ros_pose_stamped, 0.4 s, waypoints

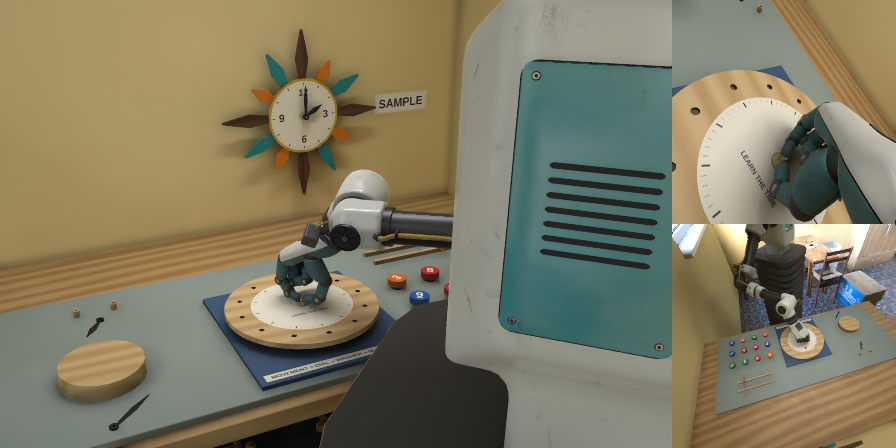R 422 -478 41, -1 0 -100, 97 -22 0, 1, tips 18 34 106, 18 56 109, 7 45 63, -10 43 56, -22 41 51. Base. Camera -18 464 590, 35 -86 -37, -93 -37 0
pose: {position: {x: 0.4224, y: -0.4780, z: 0.0411}, orientation: {x: 0.782, y: 0.623, z: -0.003, w: 0.000}}
gripper: {position: 0.0014}
thumb: {thumb_x: 0.0175, thumb_y: 0.0340, thumb_z: 0.1064}
index: {index_x: 0.0184, index_y: 0.0562, index_z: 0.1086}
middle: {middle_x: 0.0066, middle_y: 0.0446, middle_z: 0.0629}
ring: {ring_x: -0.0100, ring_y: 0.0425, ring_z: 0.0565}
little: {little_x: -0.0217, little_y: 0.0411, little_z: 0.0514}
base: {forward: 0.0000, left: 0.0000, turn_left: 0.000}

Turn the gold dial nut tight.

pose: {position: {x: 0.4185, y: -0.4758, z: 0.0407}, orientation: {x: 0.971, y: 0.239, z: -0.002, w: 0.002}}
gripper: {position: 0.0000}
thumb: {thumb_x: 0.0190, thumb_y: 0.0420, thumb_z: 0.1025}
index: {index_x: 0.0204, index_y: 0.0462, index_z: 0.1026}
middle: {middle_x: 0.0066, middle_y: 0.0448, middle_z: 0.0625}
ring: {ring_x: -0.0101, ring_y: 0.0428, ring_z: 0.0560}
little: {little_x: -0.0214, little_y: 0.0413, little_z: 0.0509}
base: {forward: -0.0002, left: 0.0000, turn_left: 0.000}
